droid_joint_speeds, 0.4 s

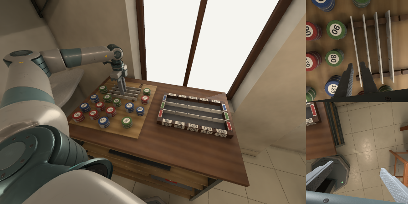R joints -26 130 34 119 -57 75 -134, 473 -338 284, 0 0 -100, 0 -100 0, 128. L joints 97 78 -102 97 -89 84 -50, 523 571 79, 0 -1 -100, 93 36 0, 20. Torso joints 649. Base. Head 35 43. Camera 121 48 578, 59 41 -69, 57 -82 0

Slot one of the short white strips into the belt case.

[0.00, 0.00, 0.00, 0.00, 0.00, 0.00, 0.00, 0.00, -0.01, 0.01, 0.01, -0.01, 0.00, 0.00, -0.02, 0.84, 0.000, 0.000, 0.000, 0.000, 0.00, 0.00]
